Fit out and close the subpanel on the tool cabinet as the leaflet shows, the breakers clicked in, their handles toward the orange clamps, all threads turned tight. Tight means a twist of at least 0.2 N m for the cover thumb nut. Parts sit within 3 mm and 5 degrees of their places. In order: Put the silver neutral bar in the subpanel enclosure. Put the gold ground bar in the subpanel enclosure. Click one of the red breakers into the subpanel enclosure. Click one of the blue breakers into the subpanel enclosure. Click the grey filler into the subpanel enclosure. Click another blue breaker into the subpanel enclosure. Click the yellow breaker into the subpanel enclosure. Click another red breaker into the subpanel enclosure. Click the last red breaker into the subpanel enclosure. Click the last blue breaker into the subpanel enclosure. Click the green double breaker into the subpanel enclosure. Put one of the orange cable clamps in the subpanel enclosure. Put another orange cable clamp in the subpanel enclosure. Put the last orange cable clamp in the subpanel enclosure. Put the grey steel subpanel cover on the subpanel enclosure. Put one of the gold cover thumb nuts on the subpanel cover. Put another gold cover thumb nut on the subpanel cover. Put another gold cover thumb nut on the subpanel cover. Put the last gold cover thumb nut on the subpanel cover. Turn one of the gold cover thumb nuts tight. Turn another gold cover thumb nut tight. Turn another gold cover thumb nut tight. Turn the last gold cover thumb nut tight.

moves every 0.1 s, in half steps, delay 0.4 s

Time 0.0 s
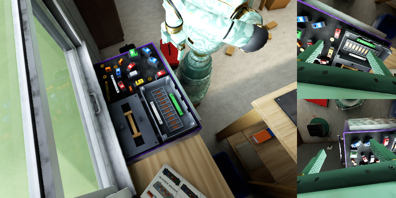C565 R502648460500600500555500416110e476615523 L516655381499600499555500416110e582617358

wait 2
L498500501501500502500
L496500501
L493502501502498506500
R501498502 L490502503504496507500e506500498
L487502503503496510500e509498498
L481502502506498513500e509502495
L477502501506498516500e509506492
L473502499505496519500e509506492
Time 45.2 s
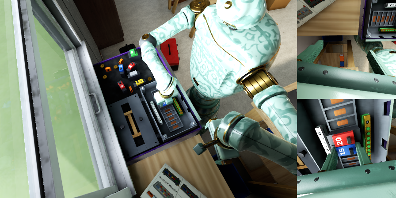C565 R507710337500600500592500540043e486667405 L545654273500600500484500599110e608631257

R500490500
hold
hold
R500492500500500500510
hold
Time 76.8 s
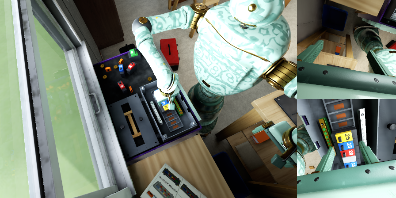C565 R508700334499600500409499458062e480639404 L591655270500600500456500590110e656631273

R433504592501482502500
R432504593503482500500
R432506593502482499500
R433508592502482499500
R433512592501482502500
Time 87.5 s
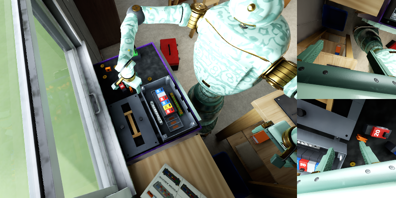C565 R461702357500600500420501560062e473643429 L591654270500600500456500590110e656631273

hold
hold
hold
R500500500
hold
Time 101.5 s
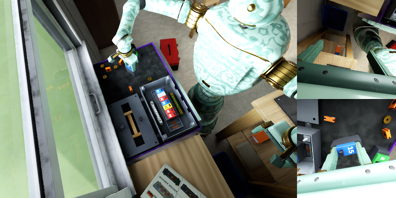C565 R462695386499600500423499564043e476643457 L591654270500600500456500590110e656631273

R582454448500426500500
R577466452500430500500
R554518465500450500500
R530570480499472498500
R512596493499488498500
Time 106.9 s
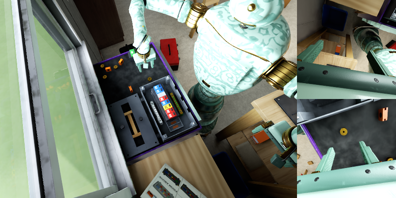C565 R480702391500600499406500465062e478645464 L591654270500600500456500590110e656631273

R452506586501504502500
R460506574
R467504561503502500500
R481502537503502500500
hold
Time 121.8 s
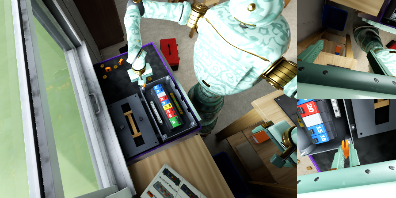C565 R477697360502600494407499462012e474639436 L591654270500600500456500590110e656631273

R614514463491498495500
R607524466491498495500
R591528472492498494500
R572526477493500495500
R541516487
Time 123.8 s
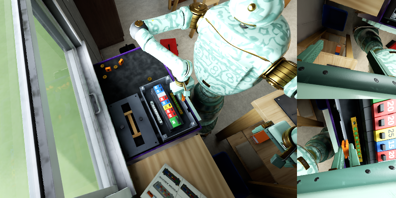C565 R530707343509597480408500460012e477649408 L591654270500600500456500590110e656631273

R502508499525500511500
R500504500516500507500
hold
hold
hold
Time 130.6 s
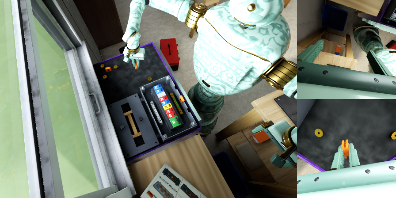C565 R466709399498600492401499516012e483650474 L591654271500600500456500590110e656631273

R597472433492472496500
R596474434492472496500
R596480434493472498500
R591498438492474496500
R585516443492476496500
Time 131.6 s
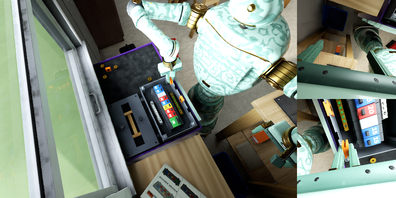C565 R517700364506598481406499465012e473641437 L591654270500600500456500590110e656631273

hold
R500506500
R502512499
R503512500
R501510502
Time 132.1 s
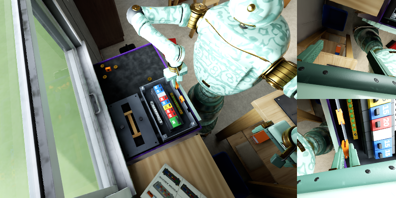C565 R523703360509598480408500461012e473644428 L591654271500600500456500590110e656631273

R500514503
R500516503
R500512503
R498504504503500500500
R500502503511500504500
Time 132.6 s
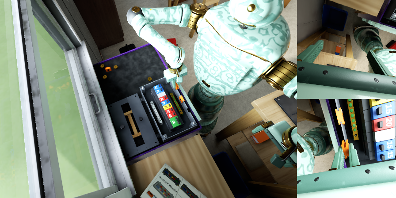C565 R523706360509598480408500461012e473645427 L591654270500600500456500590110e656631273

R501504502522500511500
R502508499527500511500
R502508499525500511500
R502504499515500509500
hold
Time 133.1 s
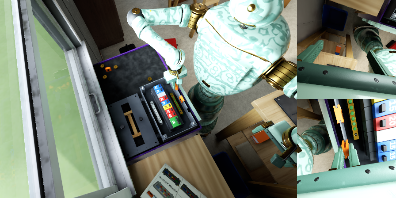C565 R523708361507599485408500461012e473646426 L591654270500600500456500590110e656631273

hold
hold
R500508500
R500518500
R501522502
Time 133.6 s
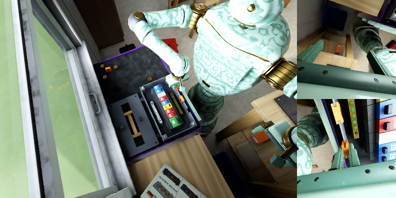C565 R523710360499600500408500461012e476641414 L591654270500600500456500590110e656631273

R501520502502500499510
R500512500
R500504500
hold
R501492502
R501462502
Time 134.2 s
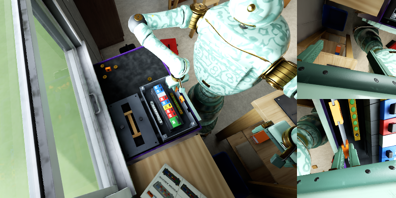C565 R523714360500600500408500461012e476644413 L591654270500600500456500590110e656631273

R493430504498502501500
R463428518500518500500
R429446533500534500508e493470579
R405472542500546500500e488490598
R393492547500550500500e492504597
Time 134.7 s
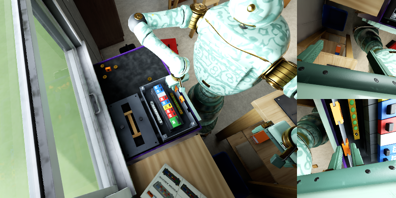C565 R523709360500600500408500461022e476642413 L591655270500600500456500590110e656631273

R392508548500552500500
R390512546501552502500
R392516548501552502500
R392518548501552502500
R392522548501552502500
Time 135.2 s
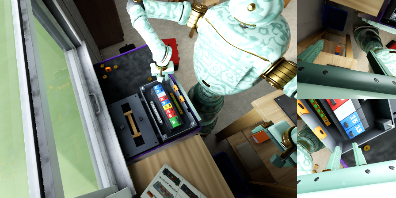C565 R504700368500600500400500491030e474637434 L591654271500600500456500590110e656631273

R392522548501552502500
R392522548501552502500
R392522548501552502500
R392522548501550502500
R392522548500550503500
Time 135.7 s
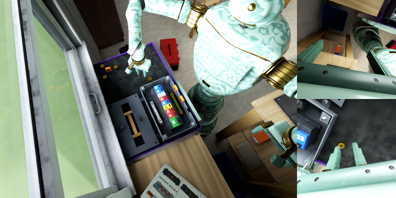C565 R472705382501600500409501542030e475642453 L591654270500600500456500590110e656631273

R392520548500552503500
R393520547501552502500
R396520544501550502500
R404520541501546502500
R418516536500538503500
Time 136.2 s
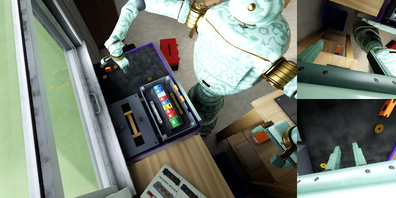C565 R444710394501600499438501579030e476647459 L591654270500600500456500590110e656631273

R435512528501530504500
R462508516503518503500
R487504506501508502500
hold
hold
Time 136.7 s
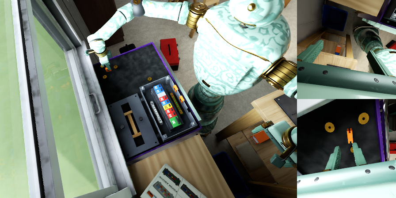C565 R419715405501600499475501597030e474651452 L591654270500600500456500590110e656631273

hold
hold
R499500498
hold
hold
hold
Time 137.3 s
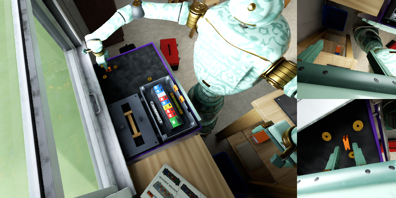C565 R416716406500600500481500598030e474652449 L591654271500600500456500590110e656631273

R501512502500502500500
R501524502500506500500
R501536502
R501540502
R500530500
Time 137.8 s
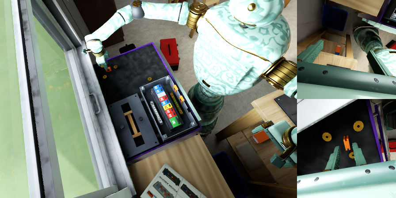C565 R416716406500600500481500598030e473652449 L591654270500600500456500590110e656631273

R502518499
R502508499
hold
hold
R501500502500500500470
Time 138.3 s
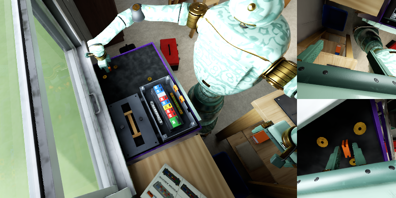C565 R416725406500600500483500599030e473656448 L591654270500600500456500590110e656631273

hold
hold
hold
hold
hold
R514466491501494502500e503474510
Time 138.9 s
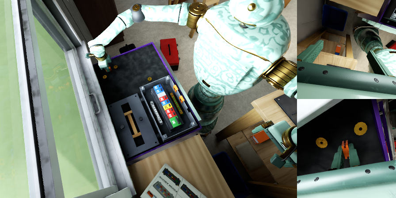C565 R416726406500600500483500599012e473656448 L591654270500600500456500590110e656631273

R530438480500486503500
R558436463500476503500
R582454448498466501500
R592464439500460503500
R596466437498458504500
R596466437497460503500
R596466437497460503500
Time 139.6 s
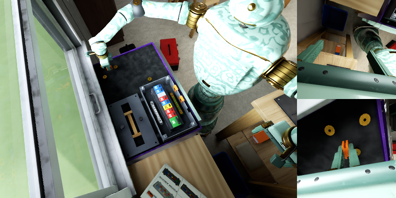C565 R422716402498600500473500596012e474650452 L591654270500600500456500590110e656631273

R596466437497458503500
R597466435497458503500
R597466435496460501500
R597468435496460501500e497476459
R597474435496458501500
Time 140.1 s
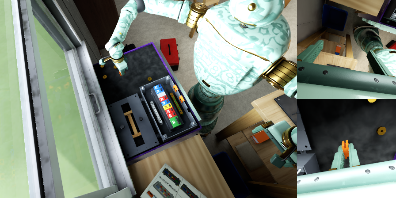C565 R445708387494600497444499583012e475646455 L591654270500600500456500590110e656631273

R599480434496456501500
R601488434496456501500
R601494434496458501500
R603496433494458499500
R602498432494456499500
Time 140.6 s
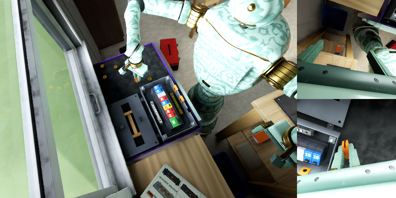C565 R472699368494599491415499553012e474640445 L591654270500600500456500590110e656631273

R603500433494456499500
R603500433494458499500
R601506434493458498500
R601512434493458498500
R597518438493460498500
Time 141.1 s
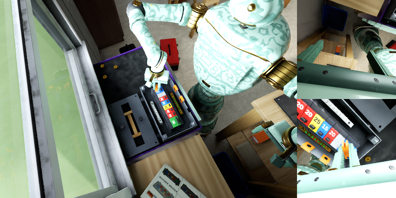C565 R499697351497599486401499516012e475638426 L591654270500600500456500590110e656631273

R591522443494462499500
R576522450496468498500
R561520460496474498500
R536512478496486498500
hold
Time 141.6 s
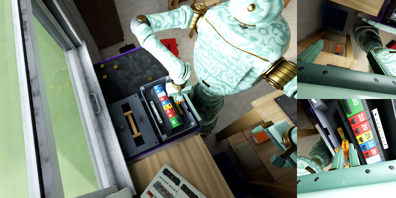C565 R525699334504598482402500478012e481639403 L591654270500600500456500590110e656631273

hold
hold
R500506500
R499512498
R499512498
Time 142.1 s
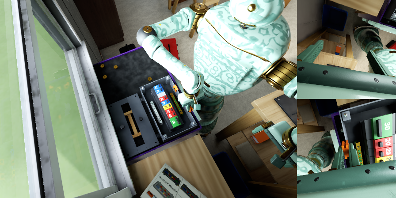C565 R538703326508598480408499461012e487642391 L591654270500600500456500590110e656631273

R498508501
R498512501
R500516503
R500512503
R498504504502500499500
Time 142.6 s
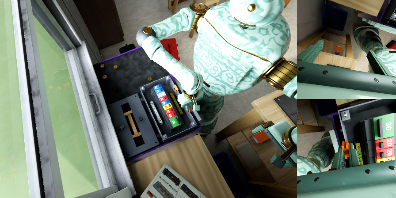C565 R538705325508598480408500461012e487644391 L591654270500600500456500590110e656631273

R500502503511500504500
R501504502520500509500
R503508500527500511500
R503508500526500512500
R500504500515500509500
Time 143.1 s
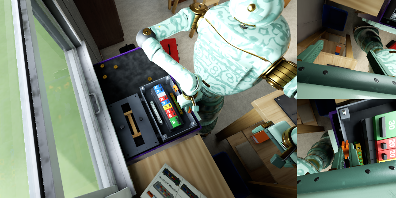C565 R537708326508598480408500461012e486645391 L591654270500600500456500590110e656631273

hold
hold
hold
hold
R502508499
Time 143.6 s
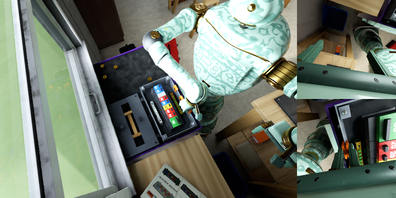C565 R538710326500600499408500461012e494641382 L591655270500600500456500590110e656631273

R500518500
R501524502
R501522502500500500510
R501512502
hold
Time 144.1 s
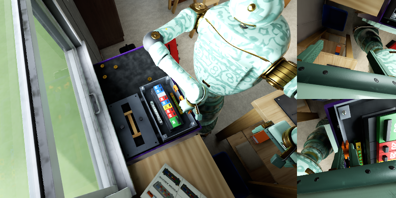C565 R538711325500600500408500461012e494641382 L591654270500600500456500590110e656631273

hold
R500492500
R498460501
R492426499500500500518
R458424496
R420444494
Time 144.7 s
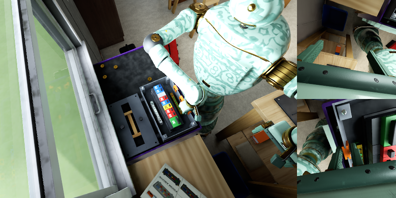C565 R538715326500600500408500461022e494644381 L591654270500600500456500590110e656631273

R390474490
R380494487
R378504487
R379506488
R379512488
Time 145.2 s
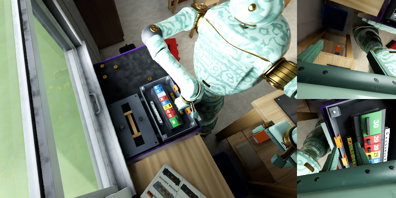C565 R529701325500600500408499461040e492635387 L591654270500600500456500590110e656631273

R382522489
R389532488
R400542489
R423550491
R447552495
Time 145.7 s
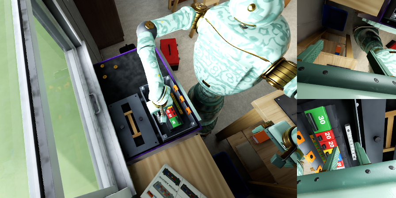C565 R496701321500600500408500461040e487637392 L591654270500600500456500590110e656631273

R475534498
R492514499
hold
hold
hold
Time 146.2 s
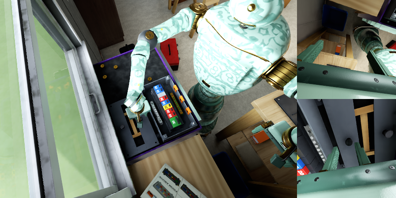C565 R474711319501600500408501461040e488646388 L591654270500600500456500590110e656631273

hold
R503510500
R506524501
R504538502
R501544502
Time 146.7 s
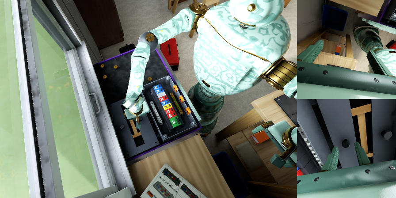C565 R472714318500600500408500461040e488648388 L591654270500600500456500590110e656631273

R500536500
R500520500
R500508500
hold
hold
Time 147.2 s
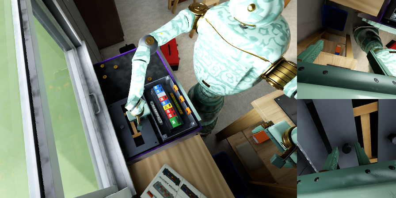C565 R473723318500600500408500461040e488652388 L591654270500600500456500590110e656631273

R501502502500500500460
hold
hold
hold
hold
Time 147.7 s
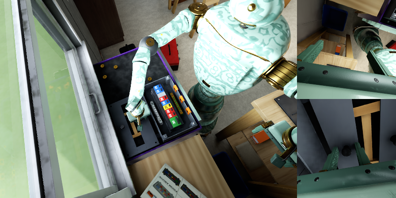C565 R472724318500600500408500461040e488654387 L591654270500600500456500590110e656631273

hold
R500466500
R500426500
R500392500
R501380502
R503376500
R510384502
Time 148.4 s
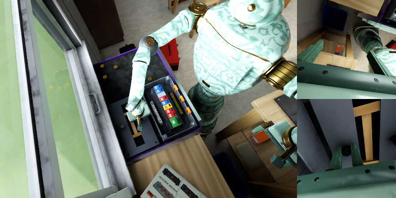C565 R473724318500600500408500461021e488652387 L591655270500600500456500590110e656631273

R542426517498498504500
R579470533497500505500
R598502543497500505500
R602516545498500504500
R604522544498498504500
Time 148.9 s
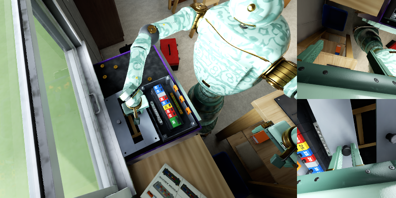C565 R473694319501600501408501461021e490636389 L591654270500600500456500590110e656631273

R603522542498498504500
R598520541498500507500
R593520540
R579516533498498504500
R563512526
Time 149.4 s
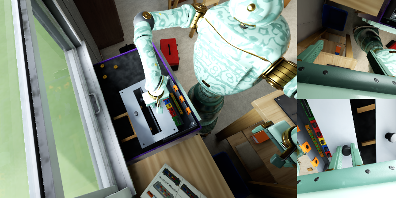C565 R497694329496600498408495461021e485631400 L591654270500600500456500590110e656631273

R537506516
R514500507498500501500
hold
R500496500500500503500
hold
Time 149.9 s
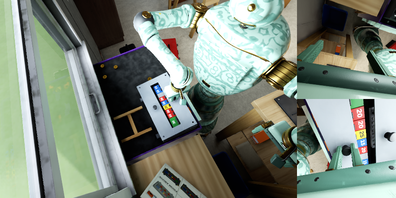C565 R519700338492600497409491461021e485631400 L591654270500600500456500590110e656631273

hold
hold
hold
R501494502
R501494502
